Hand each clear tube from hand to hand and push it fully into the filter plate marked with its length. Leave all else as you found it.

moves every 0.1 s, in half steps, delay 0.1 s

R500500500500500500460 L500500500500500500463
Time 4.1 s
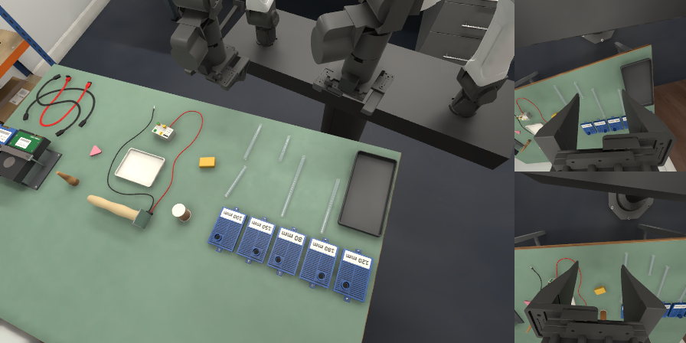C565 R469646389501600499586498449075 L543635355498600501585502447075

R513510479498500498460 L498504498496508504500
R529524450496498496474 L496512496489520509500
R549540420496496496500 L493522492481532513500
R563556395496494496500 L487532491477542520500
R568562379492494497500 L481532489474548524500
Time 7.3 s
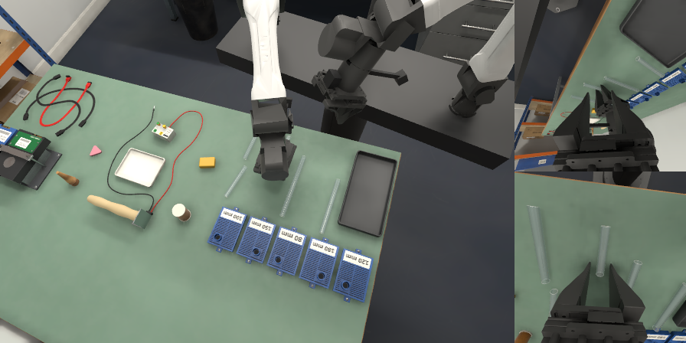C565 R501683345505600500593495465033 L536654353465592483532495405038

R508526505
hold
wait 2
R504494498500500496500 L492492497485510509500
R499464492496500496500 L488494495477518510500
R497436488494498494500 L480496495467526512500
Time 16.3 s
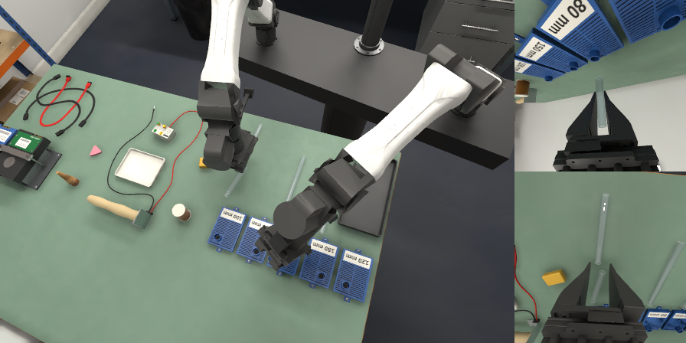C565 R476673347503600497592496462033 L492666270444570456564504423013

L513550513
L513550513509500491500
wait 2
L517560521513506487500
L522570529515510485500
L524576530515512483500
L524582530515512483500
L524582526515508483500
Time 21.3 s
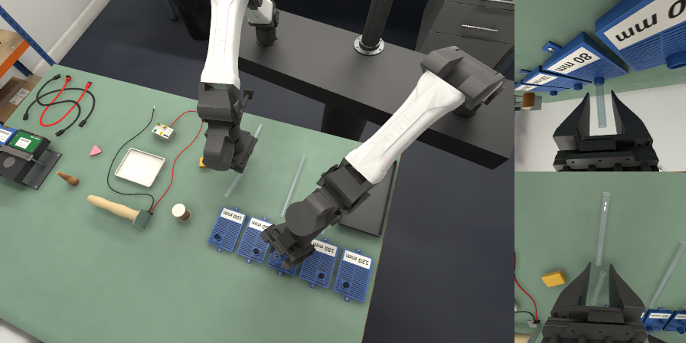C565 R475675347503600497592496461033 L494677272439566456562504421038

R501566510
R500552504
hold
R500530504
hold
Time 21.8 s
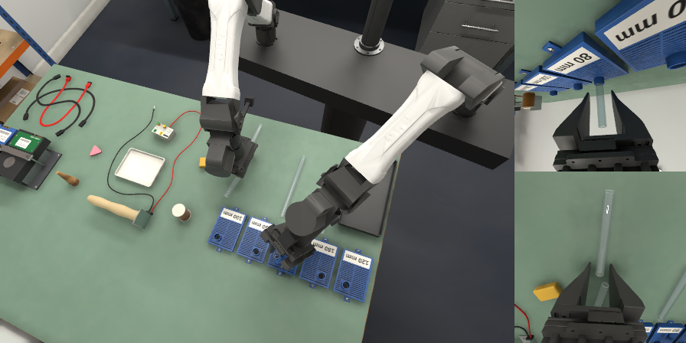C565 R475683348504600499592496460033 L494677272439566456562504421038

R501526508504506496467
hold
hold
hold
hold
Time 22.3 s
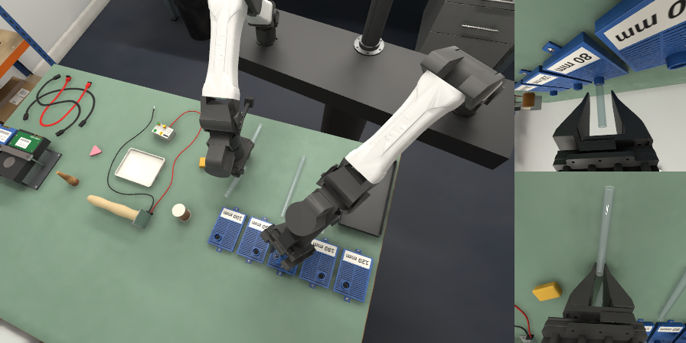C565 R475683347504600498592495460013 L494677272439566456562504421038

hold
R500496502500504496500 L523466510496502504500
R498470494496504498500 L546440525492504507500
R497448488494502498500 L558424550482510503500
R497430486492500499500 L544404563466518502500
R497418482490498499500 L510396559452524505500
R499416482490496497500 L488412557442530502500
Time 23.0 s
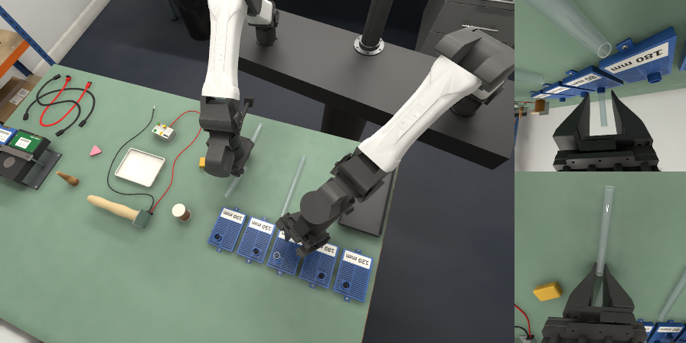C565 R475682348505600499592495460013 L505677280441569458560502420038

R505430488494494494500 L478436564442532498500
R516450493499494492500 L484456561441532494500
R524468496503492488500 L494460555443530494500
R528476496505492486500 L497454544442528496500
R530482492505492484500 L493442543440530498500
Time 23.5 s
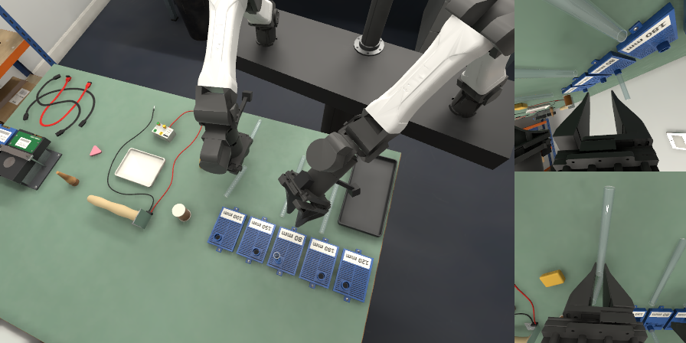C565 R476674346506600498592493461013 L505672295435561454542479412038

R532488492505490482500 L487434545440530500500
R534494498507490481500 L485432549440530500500
R538498501509490479500 L486436551440530500500
R540496505509490479500 L490440553440530498500
R542492503507490481500 L492444553442530498500
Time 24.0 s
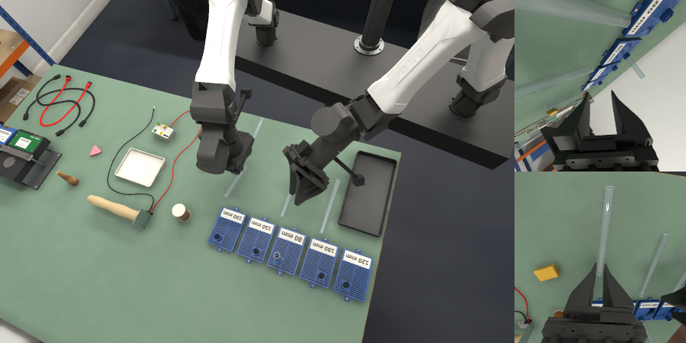C565 R479670343513599497592487463013 L505670307430553453523453415038

R542478501501490482500 L494444553442530498500
R544464501497490482500 L492440555442530498500
R544460505497490482500 L492438557442530500500
R545456509497492482500 L492440559442530500500
R545456515497492482500 L494452559444530496500
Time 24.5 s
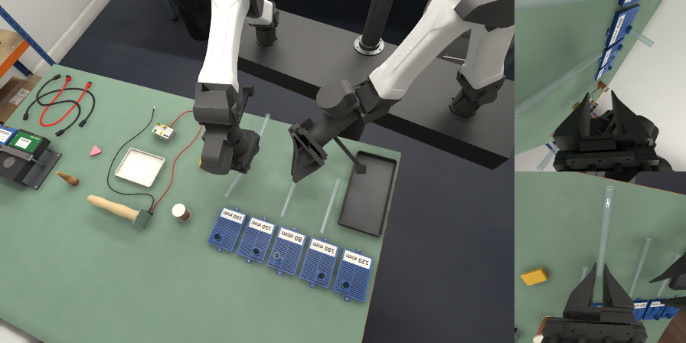C565 R484668344521598499592480466013 L506669320423545454502431428038

R547456517497492482500 L498468560445530494500
R549456517495494482500 L498476560445530492500
R549460515495496482500 L500484562447530490500
R549464515495498484500 L502488562447530488500
R549466513495498484500 L502492562447530488500
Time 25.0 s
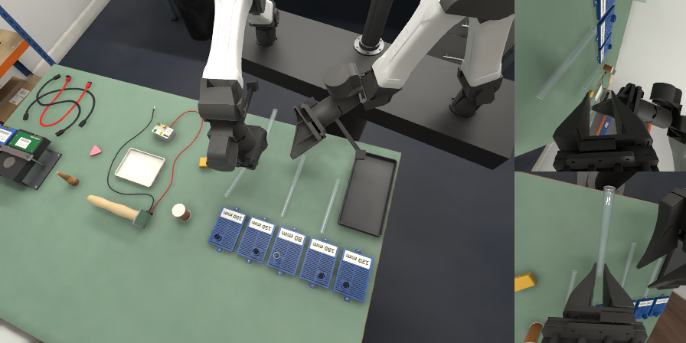C565 R490665345529596499591472468013 L505666332417538459485414451038

R549466513495498484500 L506494564447530486500
R547466513493498484500 L506494562449530488500
R541466511493500486500 L506494554453526489500
R535470508 L505494540461520493500
R526472500 L506496522
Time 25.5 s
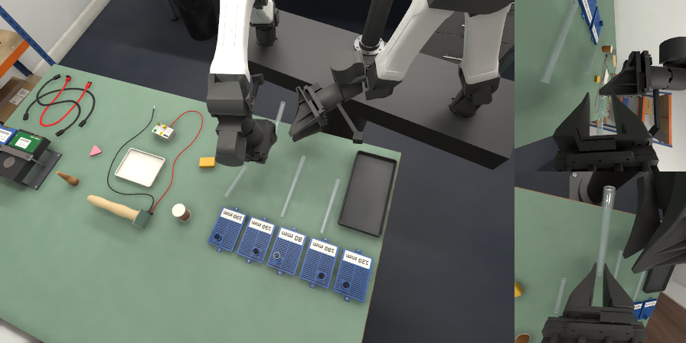C565 R497663348536593501589466470013 L505664345412534467472406479038

R520476497492502495500
L506502502
hold
hold
hold
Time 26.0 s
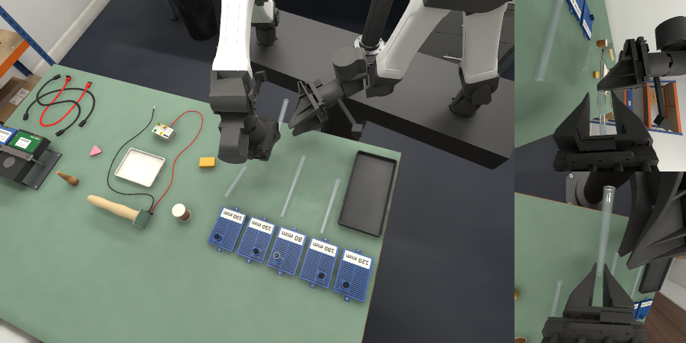C565 R499662349538593501588464470013 L505662347411532468470405489038

L490518507498498496500
L473526510502498496500
L455530517
L441528520504500498500
L449526520
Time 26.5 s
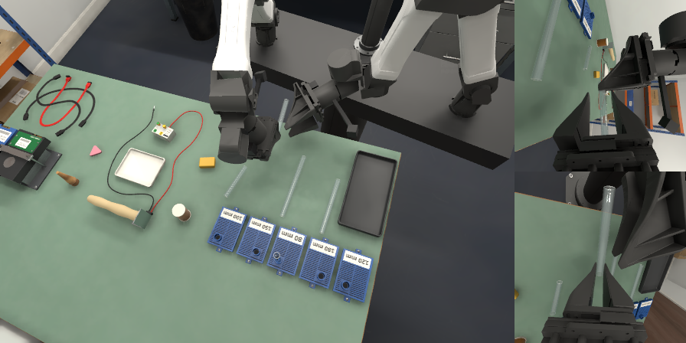C565 R499662349538592500588464470013 L501664348411532468470405490038

L463530517502500494500
hold
hold
hold
L498522504502498494462
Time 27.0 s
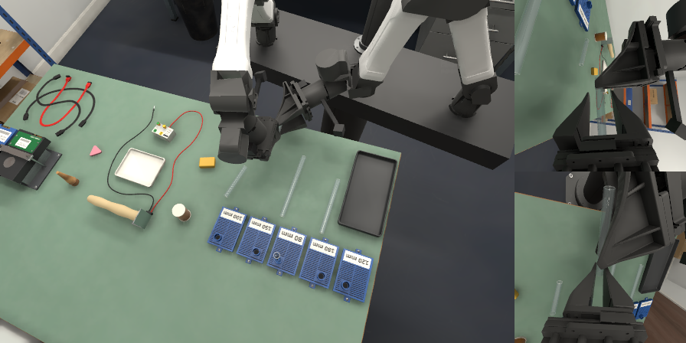C565 R499662349538592500588464470013 L495665351410531469471405489038

L498520504
hold
hold
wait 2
R512480495494502496525
hold
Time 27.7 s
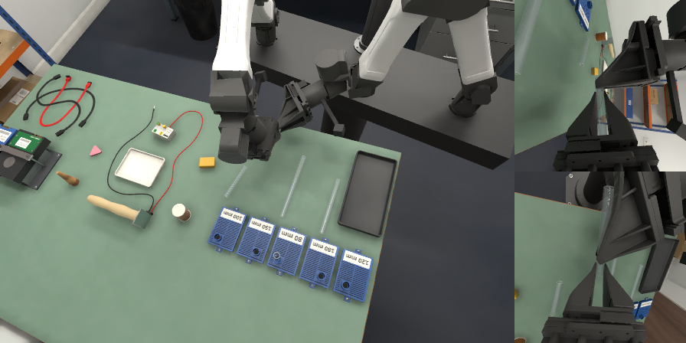C565 R499662349538592500588464470013 L495665351410531469471405489013

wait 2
R502470496494500498500
R488456495492500503500
R474444496494498504500 L509514491506496500500
R462440495496498506500 L528502470517490507500
R449444489496498506495 L552494444527480514500
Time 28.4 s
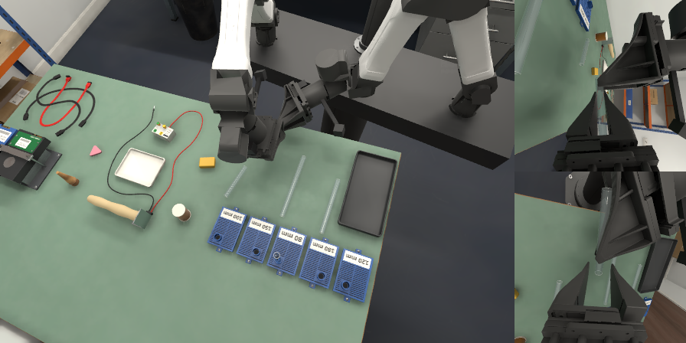C565 R498660349538592501588464470038 L495665350410531469471405488013

R437462492501500508500 L577488422536472522500
R431484491503500510500 L586474406542466531500
R429508483501500512500 L580460404545462539500
R430526475499498512500 L574462409547464541500
R430534469497498512500 L570476413547464535500
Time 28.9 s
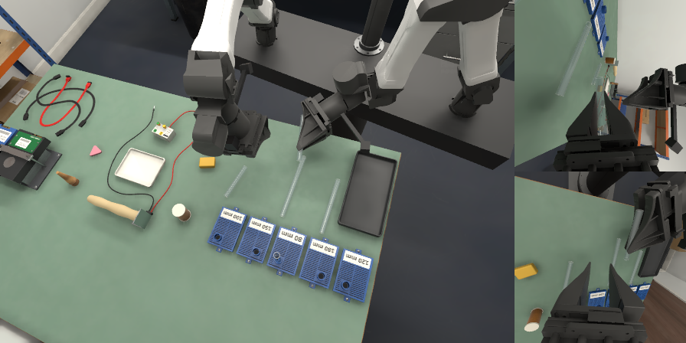C565 R488652344534594494589466470033 L511669335416534458479408467013

R429534465493500515500 L568488415548464531500
R429530463491500515500 L565494419548466527500
R433528463491502517500 L557492420550466527500
R435530452489504517500 L548488418550466527500
R448538449489506519500 L540488417550468527500
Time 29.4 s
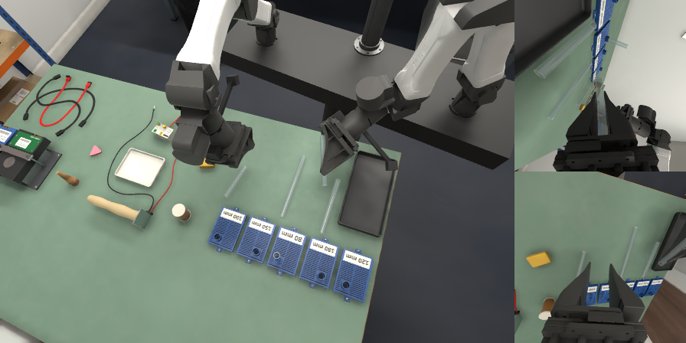C565 R478656339528595490590470469033 L523667317422533446504417444013

R470546450489506519500 L535490419550468525500
R493542450487506519500 L526490418550470525500
R510526445481506521500 L518484417550468525500
R526516442479508521500 L516484415550468525500
R540504441475508522500 L518498419552468520500
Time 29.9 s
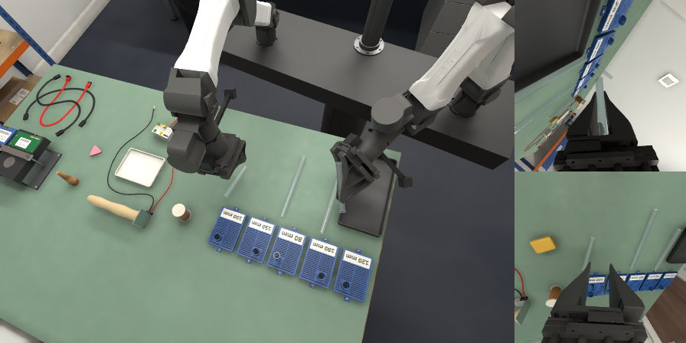C565 R474660332519597482592476469033 L531665299431537438529436429013

R544490435471508522500 L521512420553468516500
R541482433469510520500 L521520424555468514500
R538488435471512520500 L517522425557468514500
R538510441475512520500 L511522425557466516500
R541532449481512519500 L505528425559466514500
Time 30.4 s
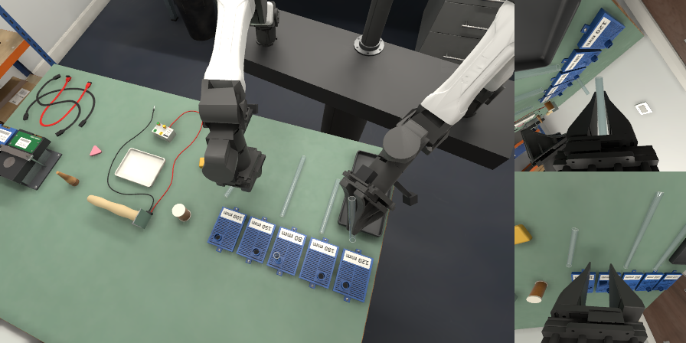C565 R484664323510596474594482470033 L534662281439544434551458425013

R545544453485512517500 L501530428561464514500
R544538447483512517500 L495528430561464514500
R544530435479512517500 L491524430561464516500
R539528429477514518500 L491526434561464514500
R537532427477514520500 L494538440561466512500
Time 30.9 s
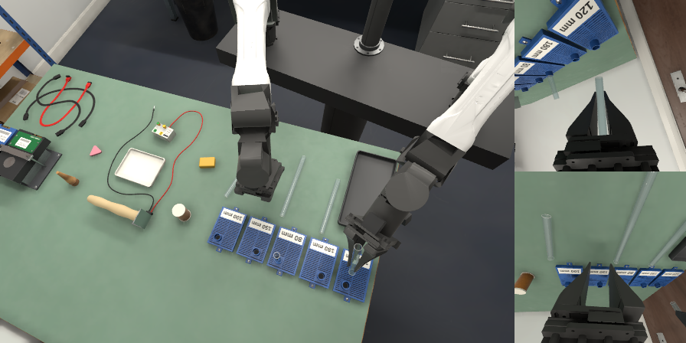C565 R493668316501593464594488469033 L531659263447553434570485430013

R535530423475514520500 L499556460559470506500
R533526422473514520500 L509582489552478498500
R529520428475512518500 L515596515546486493500
R522518438477512514500 L516594529
R513518451483510511500 L512576527528496492500
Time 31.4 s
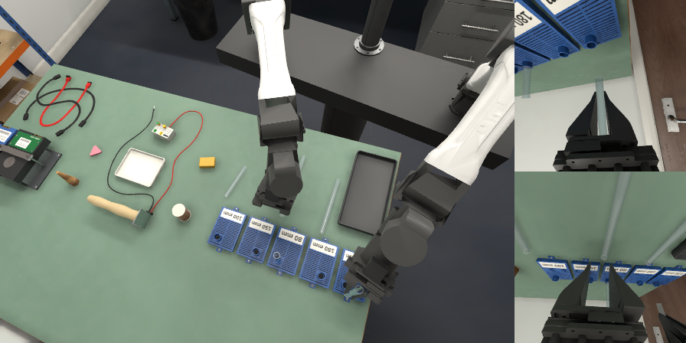C565 R500672307490589455594493466033 L529664254453565440580503440013

L507546516
L505528508512498497500
L504524504508500497500
L504524504
L504524504
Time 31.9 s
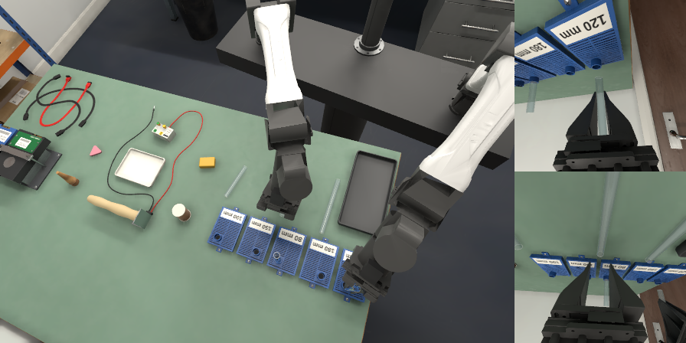C565 R500673303486586451593495465033 L531669256456570444581504441013

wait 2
L505532510510506495500
L507540516512510493500
L507544518511510491500
L509548517
L511546515511506491500
L511546513
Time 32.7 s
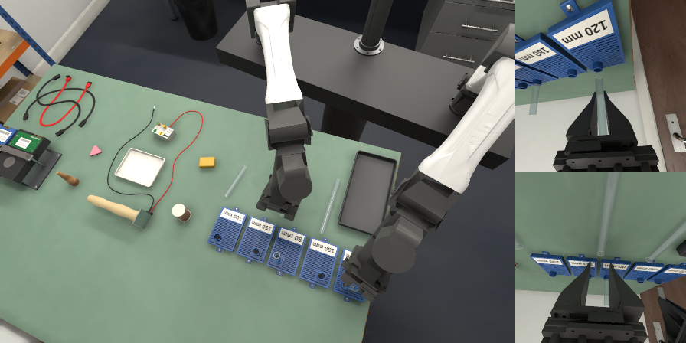C565 R500672303486586451593495464033 L531671257455572446579504439013

L511550515511504491500
L511556515511504491500
L509560511510502493500
L505560510
L505556508506500496500
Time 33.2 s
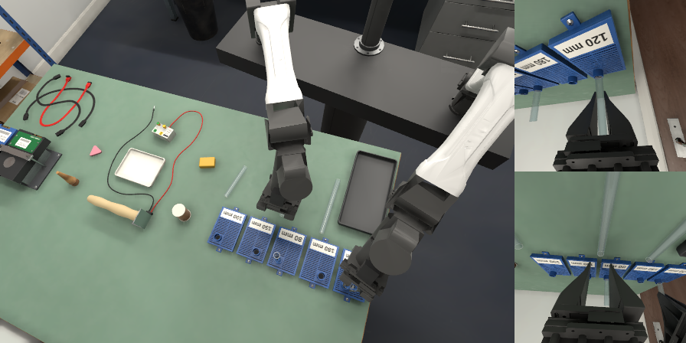C565 R500672303486586451593495464033 L531674258456573448579504439013

L507552510506500496500
L511538513500500500500
L517528519496500504500
L524532528494500504500
L531542538500500502500
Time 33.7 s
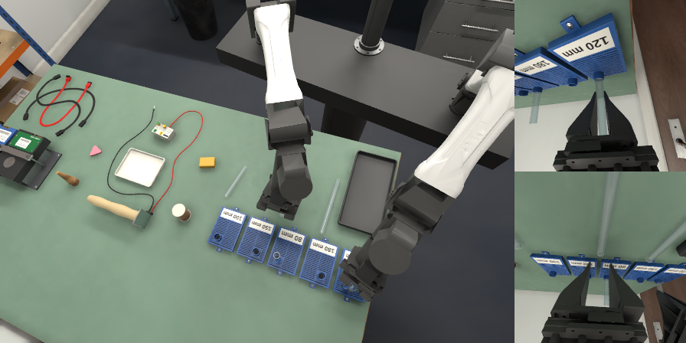C565 R500672303486586451593495464033 L531675258455572447579504439013

L542572553513500491500
L555604568527500480500
L570636587540500469500
L586666608551500460500
L603694629563500452500
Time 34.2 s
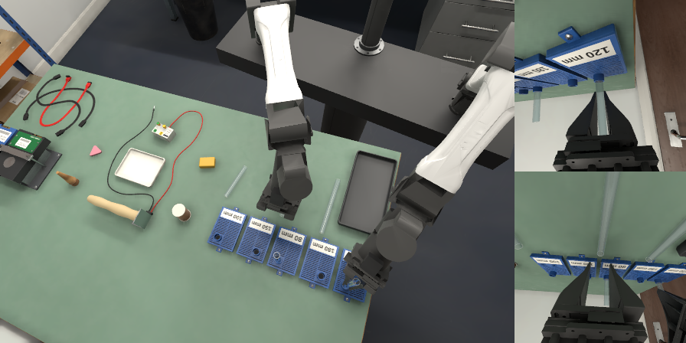C565 R500672303486586451593495464033 L531676258451565442579504438013

L616716646570500445500
L619720650572500445500
L614708644569500447500
L597680624559500456500
L577648597548500465500
L557612572536500473500
L539576547525500482500
L524540526513500491500
L506502504502500500500
L491460485491500509500
L480432471483500515500
L489454481489500509500
L499486492496500504500
L502494496498500502500
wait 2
R502538498502504502500 L502494496498500502525
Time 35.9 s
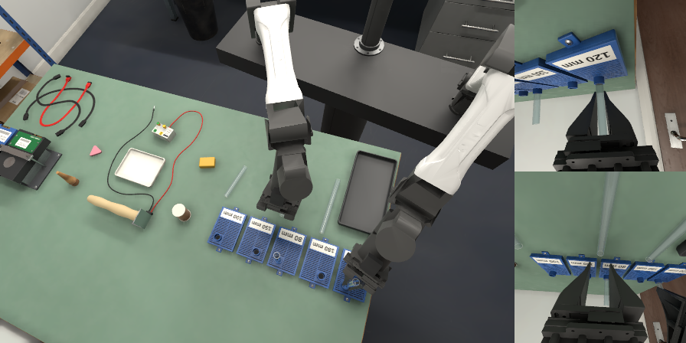C565 R500672303486586451593495464033 L531677258451564441579504438013

R501564510506504502500
R505582514508502497500
R511596519510500495500
R511594519
R513580513
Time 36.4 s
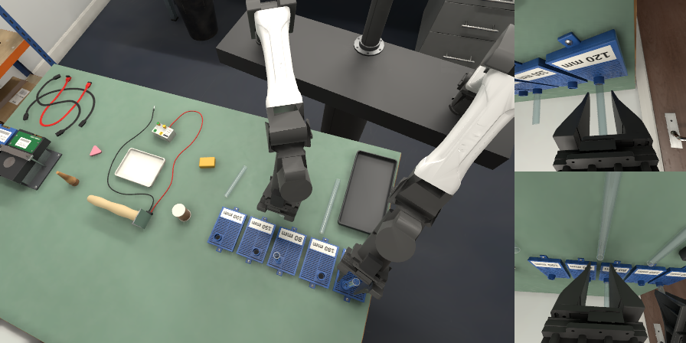C565 R500676304486586452593496464033 L531677258451564441579504438038

R512560505504500494500
hold
R512542501502500494467
hold
hold
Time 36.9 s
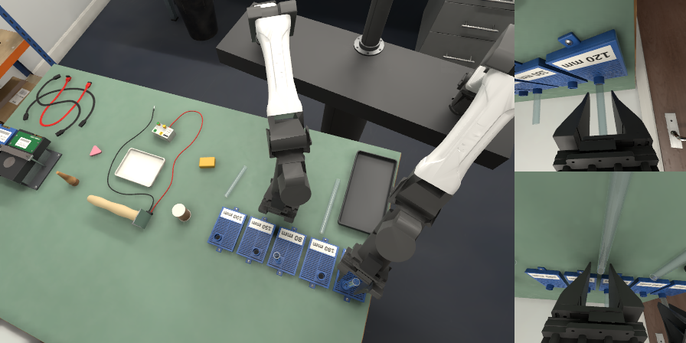C565 R501681305486587453593495465021 L531677258451564441579504438038

hold
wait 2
R502496502502504494500 L513470509496500506500
R498454498499506490500 L526448524497498510500
R492432507507514481500 L535434548495496510500
R487418517514524471500 L532414558489496513500
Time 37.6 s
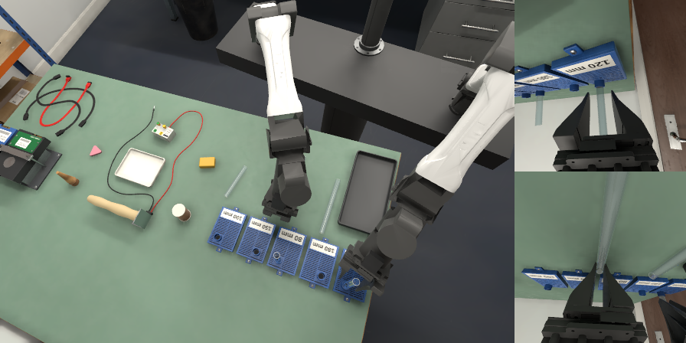C565 R501681305487587453593494464013 L534678261451566442579504439038

R479412519517532461500 L512408563481492519500
R472426532523538454500 L493418571478488524500
R471448550531540452500 L479436580476486526500
R476464564537538449500 L472446584476484528500
R482468565536538447500 L475446580474482532500
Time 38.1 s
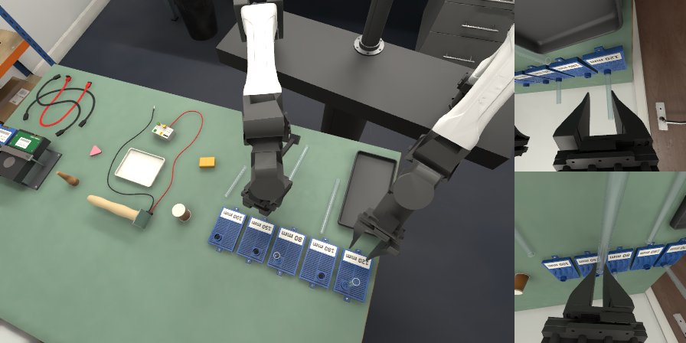C565 R495665305497591458583479449013 L537669276449559438580506440038

R484470565536538445500 L481438571472478534500
R484470563536538443500 L485430567469476538500
R482470561536538443500 L483426567469476538500
R484468555534538443500 L483426571469476540500
R489470551534538445500 L485430571471476540500
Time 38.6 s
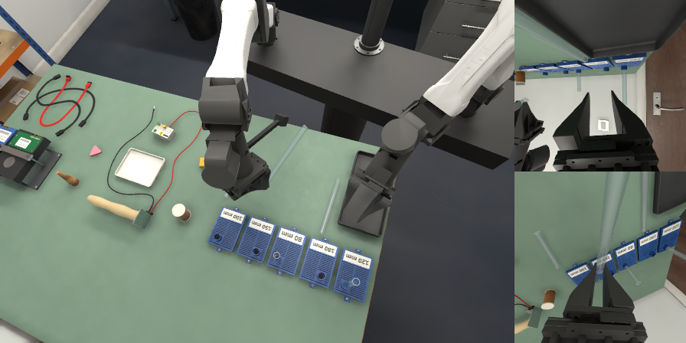C565 R489656313515594469563467430013 L535666295446546430582510444038

R499472546534536445500 L485438569473474538500
R509476539532536446500 L483446567472472536500
R522472529528536446500 L468444562473472538500
R535468518524536446500 L450440556473472540500
R558474502520536446500 L437444542473472538500
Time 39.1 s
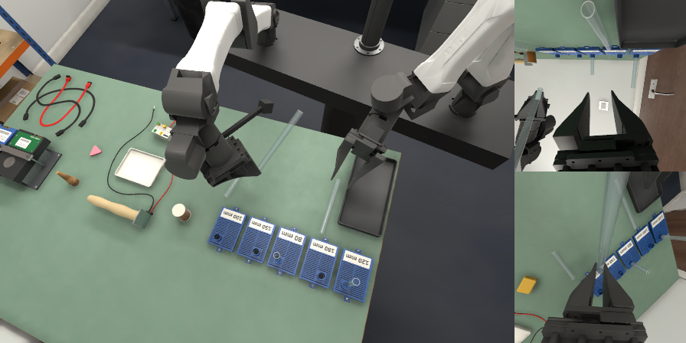C565 R486649319534591475539462416013 L530660311445528421584515447038

R580482490520534444500 L428454531474472532500
R597488475518534447500 L415448520474474532500
R603484457511534449500 L407442514474476534500
R601478451505530458500 L421448512478480528500
R587474456501524464500 L442462506483482521500
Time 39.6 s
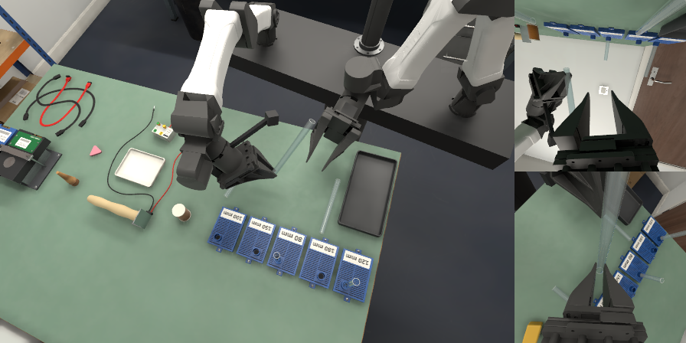C565 R498654318555582482512471405013 L515655319450509414585522453038

R558466464496518474500 L470472502
hold
L496488496
L496494498
hold
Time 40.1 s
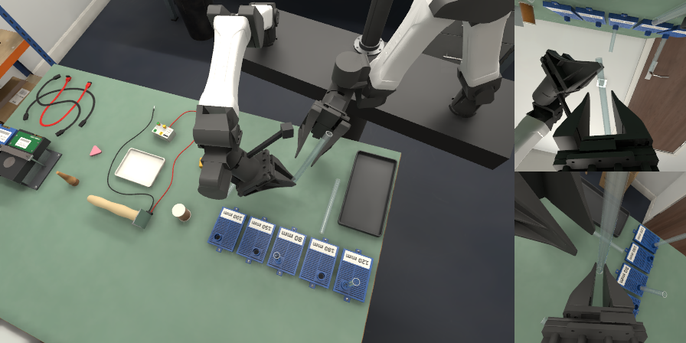C565 R507655314562576480501473404013 L510651320455502411586525456038

hold
L489482485499500508500
L484466469501502512500
L481460451503504514500
L478454443
L478456447
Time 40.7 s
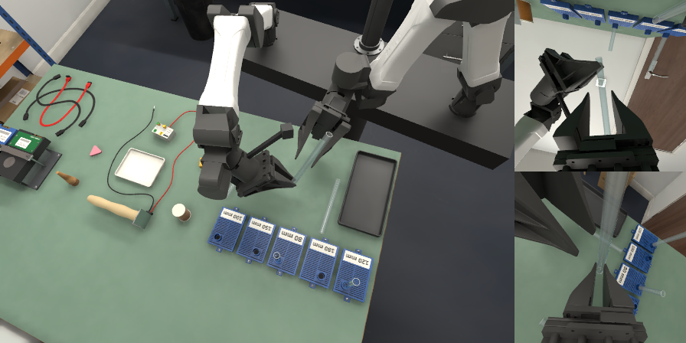C565 R507655314563575479501473404013 L510650317455501411586526457038

L477458463503506510500
L479464481
L481470491
hold
L488470495501504508462
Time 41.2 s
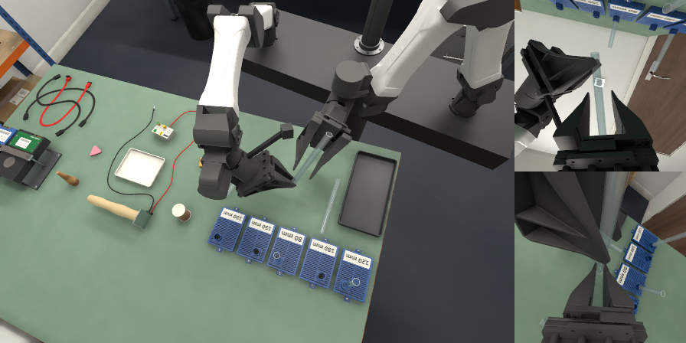C565 R507655314563575479501473404013 L508648310455501411586529457038

hold
hold
hold
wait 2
R504462496492502497525
hold
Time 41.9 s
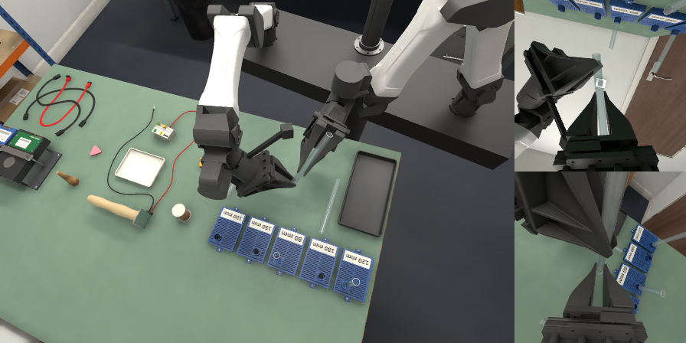C565 R507655314563575479500473404013 L508648311454502411585529456013

hold
hold
R486462499494502498500
R454464501496502498500
R422452505488498501500 L494470476502500506500
R392428505472494506500 L500472444508496497500
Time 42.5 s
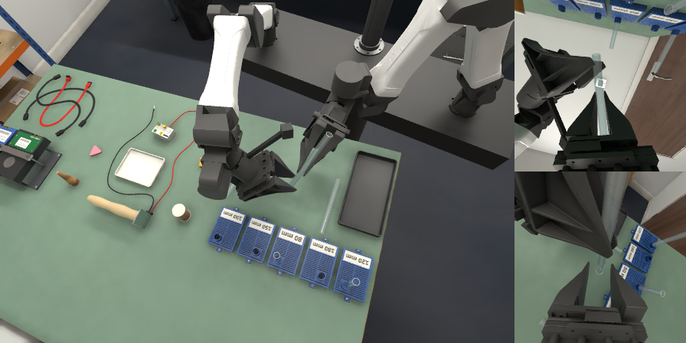C565 R506655314563575479500473404038 L508648311454502411585529456013

R378440510463490509500 L507472405515492489500
R387476522463484511500 L513470371521488483500
R405492525459480513500 L520482356524488474500
R419494524453476513500 L524512358530490464500
R423490519447474516500 L529542364535494453500
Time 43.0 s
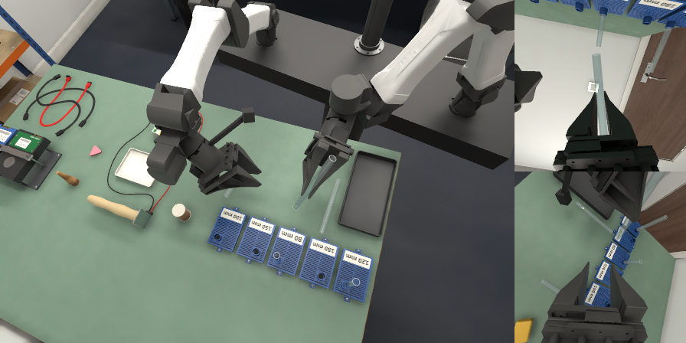C565 R485647314559574467503457410038 L509645294461509408590526464013

R420474510439474518500 L533564367538494445500
R414470502435476519500 L533586369542494443500
R412484502437476518500 L538608377544494441500
R410496504441476516500 L542624407544496443500
R410502502441476518500 L541626449539500451500
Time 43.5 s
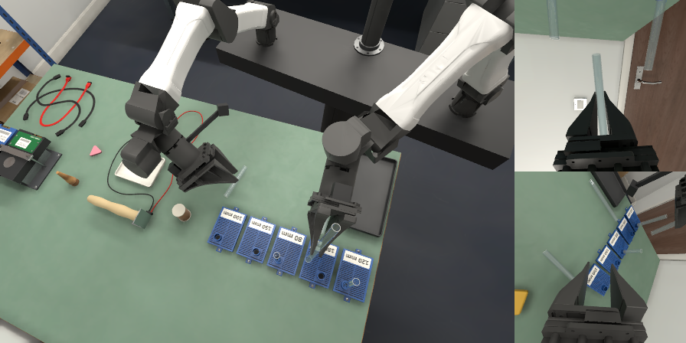C565 R471651318558569457516439422038 L513644264473527408596513476013

R416498498443478516500 L531616486531504460500
R429496493449480516500 L521600511526506470500
R449494489459484513500 L509574513
L501548508
R485504489480490505500 L498528504
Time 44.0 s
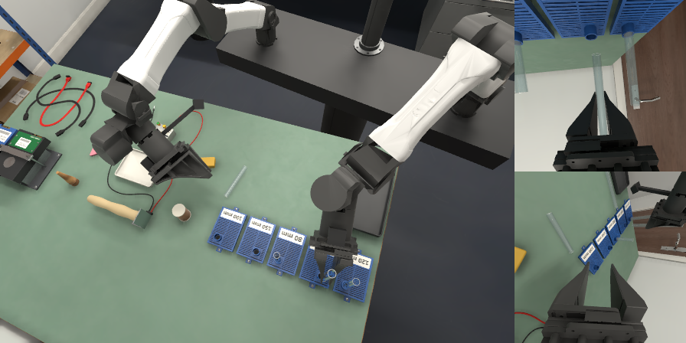C565 R456650319556562445528423443038 L518660258483546413598497479013

R493510490 L498524502
L500524502504502494500
hold
hold
L494532506508508493500
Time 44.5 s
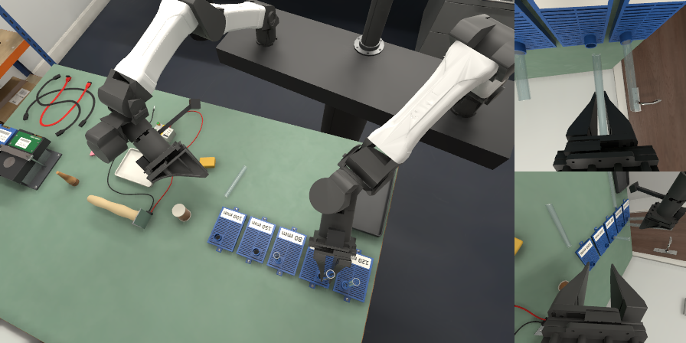C565 R455649319556560443531420448038 L519662258483547414598496478013

L491538511509514491500
L489542511509516491500
L491544511
L495544508
L499544508507506491500
L501548508507506491500
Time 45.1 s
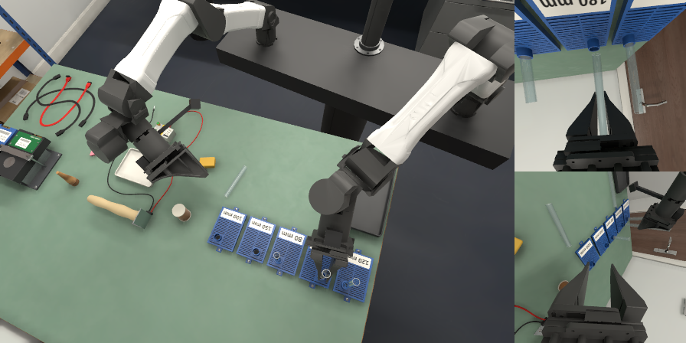C565 R455649319556560443532420448038 L517663259480549415596495474013

L501554508507504491500
L499562508510504495500
L497566508510502499500
L497564508
L499562510508502499500
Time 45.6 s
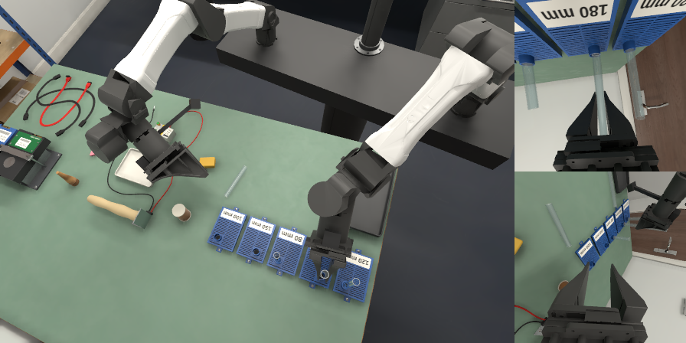C565 R455649319556560443532420448038 L517665259480550416596494473013

L507546518504502500500
L516532523498504502500
L526538530498504500500
L535548536500504496500
L545580545511504483500
